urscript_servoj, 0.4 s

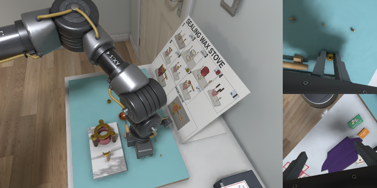R joints 148 12 -128 111 -48 45 -152, 451 -125 362, 0 0 -100, 36 93 0, 110. L joints 93 31 -115 89 -67 3 -25, 556 269 37, 0 0 -100, 12 -99 0, 19. Torso joints 720. Base. Camera 512 15 663, 9 62 -78, 100 -9 4
servoj([2.5834, 0.2143, -2.2351, 1.9426, -0.8454, 0.7789, -2.6587]) # right
rq_move(0) # right
servoj([1.6288, 0.5387, -2.0057, 1.5523, -1.1640, 0.0607, -0.4366]) # left
rq_move(211) # left
set_torso([0.720])
set_base([0.000, 0.000, 0.0000])

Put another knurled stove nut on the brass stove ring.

servoj([1.6344, 0.5424, -1.9944, 1.5584, -1.1767, 0.0624, -0.3871]) # left
rq_move(234) # left
set_base([0.000, 0.000, -0.0001])
